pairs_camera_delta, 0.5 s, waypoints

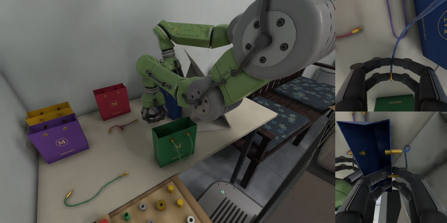R 39 -107 767, 22 91 36, 77 -39 51, 0, tips 18 -5 146, 18 7 146, -18 7 146, -18 -5 146. L -57 38 736, 4 80 60, 94 -23 24, 0, tips 18 9 131, 18 -5 131, -18 -9 130, -18 9 130. Base. Camera 509, -2 -81 -59

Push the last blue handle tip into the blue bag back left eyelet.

R: position x=+0 y=+0 z=+0 rotation rx=+0.5 ry=+0.0 rz=-0.1 thumb thumb_x=+0 thumb_y=+16 thumb_z=-9 index index_x=+0 index_y=-23 index_z=-13 middle middle_x=+0 middle_y=-23 middle_z=-13 ring ring_x=+0 ring_y=+21 ring_z=-12 | L: position x=-2 y=-34 z=-11 rotation rx=+1.2 ry=-35.6 rz=-29.2 grip=+1 thumb thumb_x=+0 thumb_y=-10 thumb_z=-6 index index_x=+0 index_y=+15 index_z=-10 middle middle_x=+0 middle_y=+13 middle_z=-8 ring ring_x=+0 ring_y=-13 ring_z=-8 | base forward=-1 left=+0 turn_left=+0.0
